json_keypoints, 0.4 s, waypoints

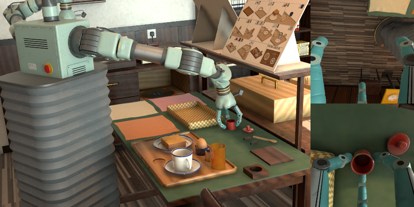R 521 -527 28, 19 -8 -98, -79 -61 -10, 47, tips 0 -31 146, 28 16 147, -27 16 147. L 392 343 389, 0 0 -100, 0 -100 0, 142, tips 0 82 147, 71 -41 147, -71 -41 147. Base. Camera -1070 -1406 702, 74 60 -30, 62 -78 -6
{"right": {"points": [498.8, -517.9, 145.8, 547.8, -506.6, 31.8, 495.0, -547.4, 24.8], "thumb": [0.0, -31.3, 146.5], "index": [27.7, 16.0, 147.0], "middle": [-27.3, 15.6, 146.6]}, "left": {"points": [392.5, 342.9, 509.0, 392.3, 261.8, 389.0, 392.3, 423.9, 388.9], "thumb": [0.0, 82.0, 146.6], "index": [71.1, -41.1, 146.5], "middle": [-71.1, -41.0, 146.5]}, "base": [0.0, 0.0, 0.000]}

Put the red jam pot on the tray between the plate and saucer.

{"right": {"points": [482.7, -511.1, 147.9, 518.1, -494.6, 29.6, 464.8, -535.2, 27.0], "thumb": [0.0, -30.9, 147.2], "index": [25.7, 15.0, 146.0], "middle": [-26.6, 15.3, 147.0]}, "left": {"points": [392.3, 343.2, 508.9, 392.3, 262.1, 389.0, 392.2, 424.2, 388.9]}, "base": [0.2, 0.2, 0.000]}
